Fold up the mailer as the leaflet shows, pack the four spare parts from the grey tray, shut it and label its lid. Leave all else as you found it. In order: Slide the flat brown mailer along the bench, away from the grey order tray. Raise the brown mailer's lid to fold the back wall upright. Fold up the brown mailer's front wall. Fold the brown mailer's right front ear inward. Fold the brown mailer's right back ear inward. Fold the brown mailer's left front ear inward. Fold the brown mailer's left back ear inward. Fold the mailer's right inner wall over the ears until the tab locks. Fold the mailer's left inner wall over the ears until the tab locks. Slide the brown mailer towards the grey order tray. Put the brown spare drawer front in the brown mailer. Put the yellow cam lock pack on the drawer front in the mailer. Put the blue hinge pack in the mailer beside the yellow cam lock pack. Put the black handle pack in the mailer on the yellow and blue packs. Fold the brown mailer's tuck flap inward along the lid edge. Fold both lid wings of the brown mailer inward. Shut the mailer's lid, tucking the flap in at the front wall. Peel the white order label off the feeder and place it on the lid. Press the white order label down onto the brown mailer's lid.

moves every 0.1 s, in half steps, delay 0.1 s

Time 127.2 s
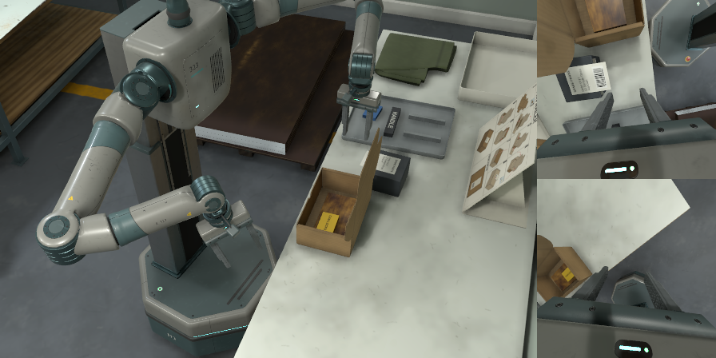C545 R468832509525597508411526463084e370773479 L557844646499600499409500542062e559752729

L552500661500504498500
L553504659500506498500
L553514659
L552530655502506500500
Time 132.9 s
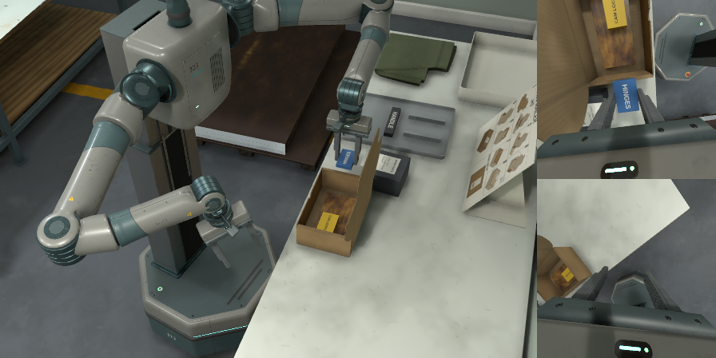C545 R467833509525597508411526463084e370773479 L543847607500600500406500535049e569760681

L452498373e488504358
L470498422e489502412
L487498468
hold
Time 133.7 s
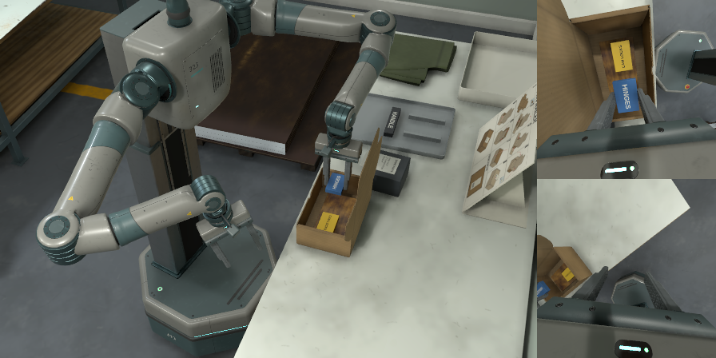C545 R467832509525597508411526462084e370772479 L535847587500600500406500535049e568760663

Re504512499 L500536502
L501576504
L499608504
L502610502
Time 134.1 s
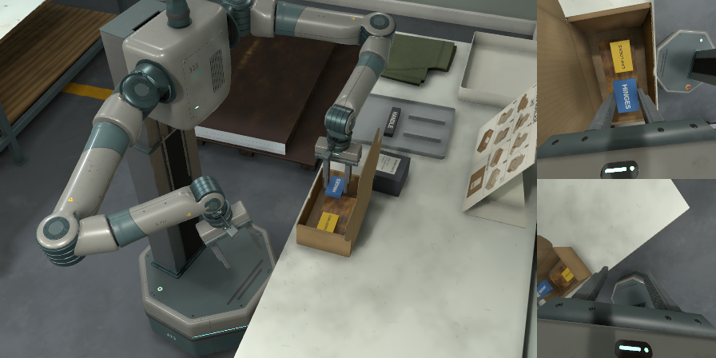C545 R467833509525597508411526463084e370774479 L535855587500600500406500535049e567767663

L499590504
L499560504
L497530503
L500512502
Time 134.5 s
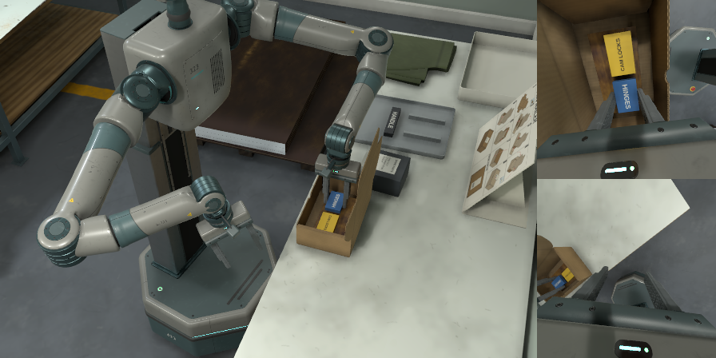C545 R467833509525597508411526463084e370774479 L535869587500600500406500535049e566775662

hold
hold
hold
hold
hold
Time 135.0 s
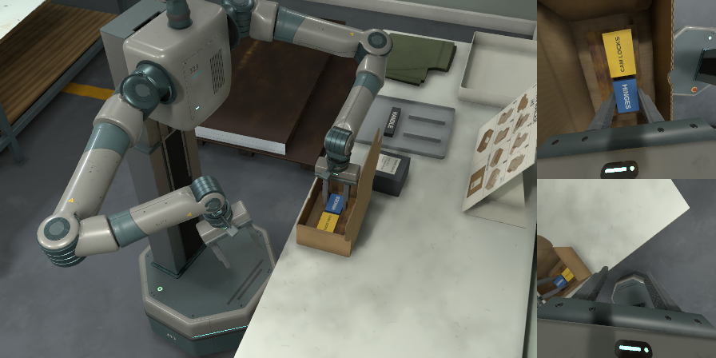C545 R467833509525597508411526463084e370774479 L535870587500600500406500535049e565776662

L499498504
hold
hold
L499498504500500500511
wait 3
L500468502
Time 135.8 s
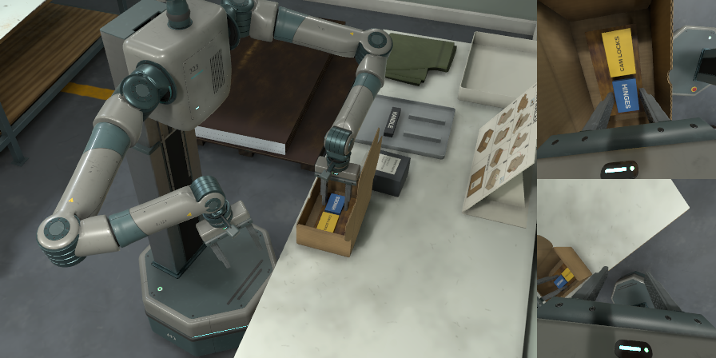C545 R467833509525597508411526463084e370774479 L535870587500600500406500535060e565776662

L500416502e510446502
L504374517e516418522
L513360544e518406549
L527382582
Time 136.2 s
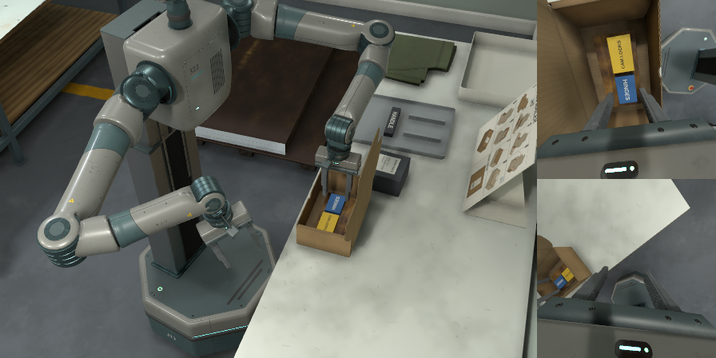C545 R467833509525597508411526463084e370774479 L536854589500600499406500535060e568765666

L540424617
L548460644
L551484657
L553494659e480488672
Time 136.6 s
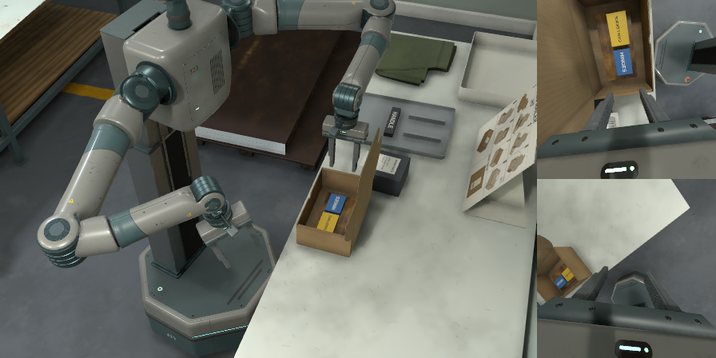C545 R468832509525597508411526462084e370774479 L544844610500600499406500535060e569758690

L552498661e468486671
L557500660
L562500657502498500500
L571500653
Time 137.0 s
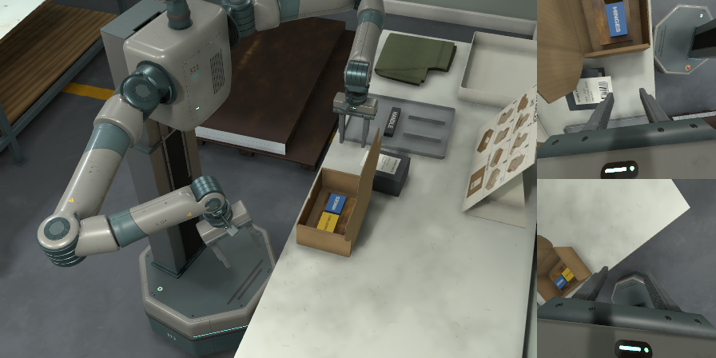C545 R467833509525597508411526463084e370774479 L554844636500600499406500535060e563756719

L582498647
L592502641e436496615
L599506635e440498595
L603518629e449500575
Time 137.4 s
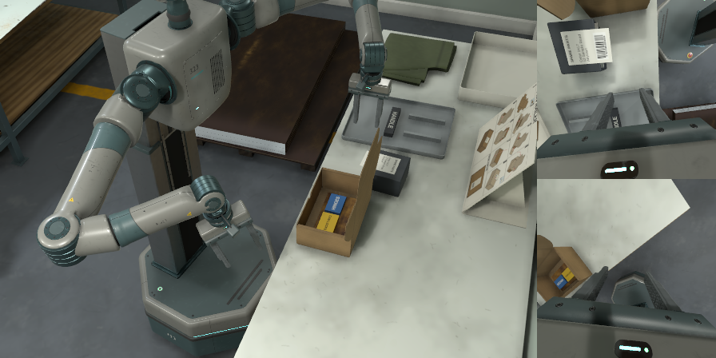C545 R468832510525597508411526463084e370774479 L569844660499600499406499534060e552756741

L603532625e456506560
L602548621e466510544
L600560621e477512528
L581554598
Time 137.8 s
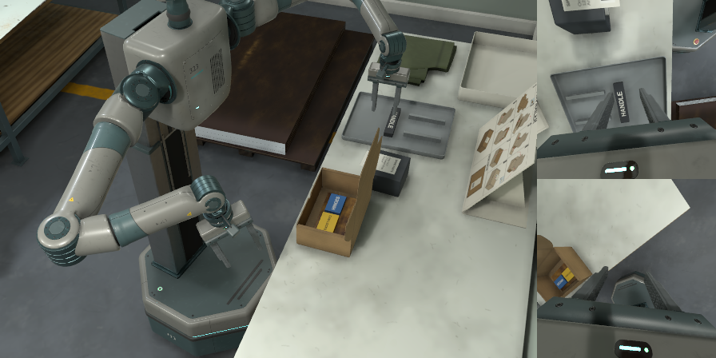C545 R468832510525597508411526463084e370774479 L587852680499600499406499534060e545757750

L550534562
hold
hold
hold
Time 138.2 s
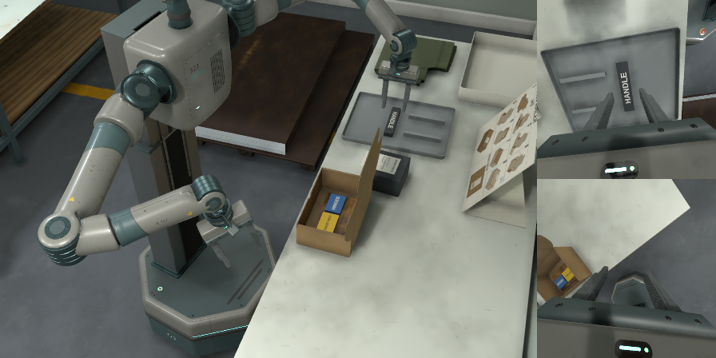C545 R468832510525597508411526462084e370774479 L594856688499600500406499534060e544758751

L498498500500498498500
hold
hold
L500554502500500500494
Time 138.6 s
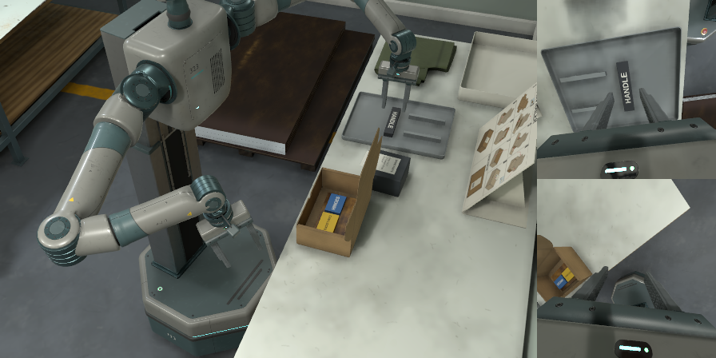C545 R468832510525597508411526462084e370774479 L594856688500600500406500533060e544758751

L501602504
L501610506
L501576504
L500536502
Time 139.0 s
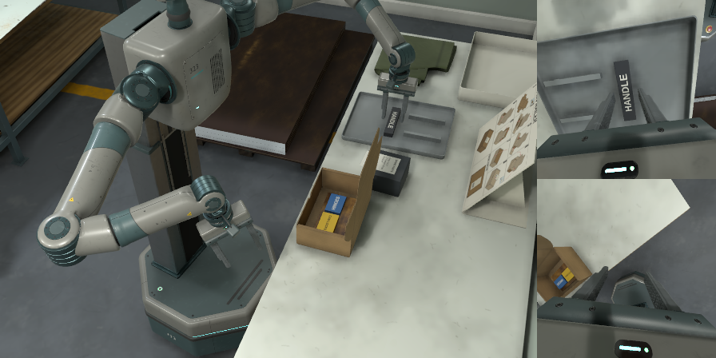C545 R468832510524597508411526463084e370774479 L594872689499600500406499533054e547763747

hold
L498502502
hold
hold
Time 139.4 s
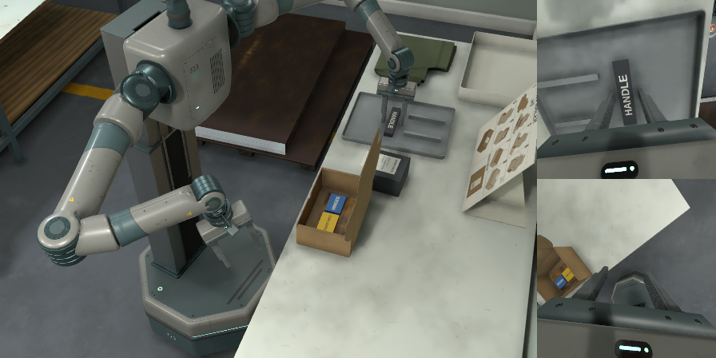C545 R468832510525597508411526462084e370774479 L594873689500600500406500533054e547764747

hold
hold
L498498500
L498498498
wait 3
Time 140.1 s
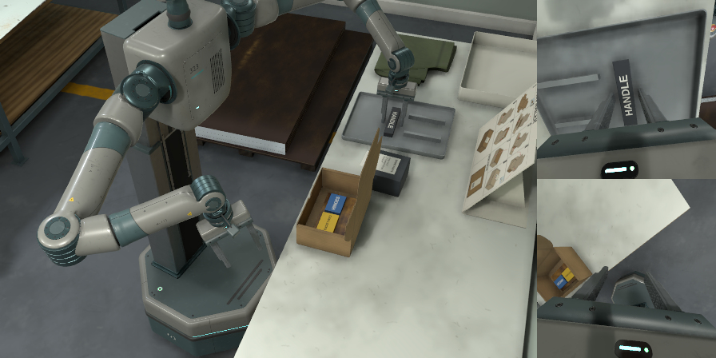C545 R468832510525597508411526462084e370774479 L594873689500600500406500533054e548764746

L498498502500500500473
hold
hold
hold
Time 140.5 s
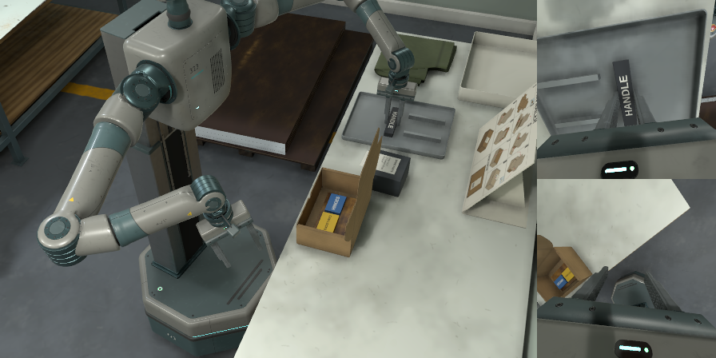C545 R468832510525597508411526462084e370774479 L594873689500600500406500533031e548764747

L496488499
L494444490
L487394477
L472366449e496460509
L452370422e508462493
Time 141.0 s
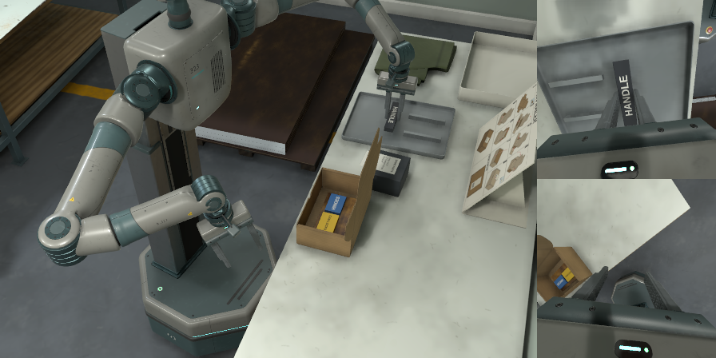C545 R468832510525597508411526462084e370774479 L592860685500600499406500533031e546760749

L434400393e525474469
L421432374e543482444
L414464362e554490424
L411482357e562494405
